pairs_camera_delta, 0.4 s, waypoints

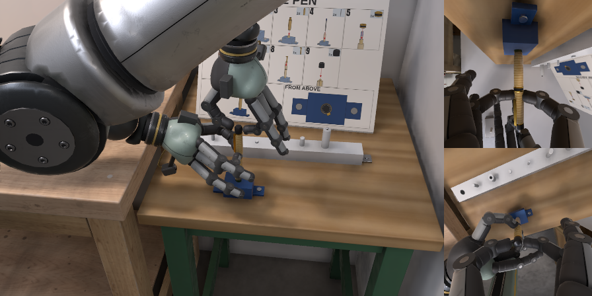R 30 -31 759, 3 78 62, 91 23 -34, 17, tips 0 -19 129, 23 79 145, 0 16 131, -23 89 140. L 36 9 788, 94 26 21, 3 -68 73, 9, tips 0 15 129, 23 -77 145, 0 -12 130, -23 -77 145. Base. Camera 1405, -4 -79 -61

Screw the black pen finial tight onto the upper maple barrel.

R: position x=+0 y=+0 z=+1 rotation rx=-1.8 ry=-38.7 rz=-31.3 grip=+1 thumb thumb_x=+0 thumb_y=+1 thumb_z=+0 index index_x=+0 index_y=+20 index_z=-12 middle middle_x=+0 middle_y=+1 middle_z=+0 ring ring_x=+0 ring_y=+11 ring_z=-8 | L: position x=+0 y=+0 z=+1 rotation rx=+0.3 ry=+0.0 rz=+0.1 grip=-9 thumb thumb_x=+0 thumb_y=-15 thumb_z=-9 index index_x=+0 index_y=-1 index_z=+0 middle middle_x=+0 middle_y=+29 middle_z=-28 ring ring_x=+0 ring_y=-1 ring_z=+0 | base forward=+0 left=+0 turn_left=+0.0
